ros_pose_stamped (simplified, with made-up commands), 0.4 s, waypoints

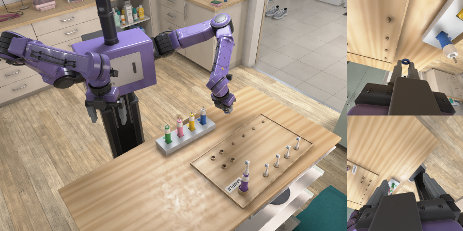R 475 -159 366, 0 0 -100, -57 -82 0, 94. L 433 379 153, -14 41 -90, -94 -35 -1, 20. Base. Camera 1244 -270 1004, -69 32 -65, 46 89 -5
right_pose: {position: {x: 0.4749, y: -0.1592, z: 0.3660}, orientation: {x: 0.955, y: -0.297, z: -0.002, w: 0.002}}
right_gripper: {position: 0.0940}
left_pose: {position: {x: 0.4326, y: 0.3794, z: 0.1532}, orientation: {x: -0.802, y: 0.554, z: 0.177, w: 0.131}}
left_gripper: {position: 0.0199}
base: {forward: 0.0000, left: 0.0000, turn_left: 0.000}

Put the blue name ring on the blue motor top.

right_pose: {position: {x: 0.4748, y: -0.1589, z: 0.3662}, orientation: {x: 0.955, y: -0.297, z: -0.001, w: 0.001}}
left_pose: {position: {x: 0.3526, y: 0.3110, z: 0.1779}, orientation: {x: -0.876, y: 0.429, z: 0.199, w: 0.100}}
left_gripper: {position: 0.0004}
base: {forward: 0.0000, left: -0.0001, turn_left: 0.000}
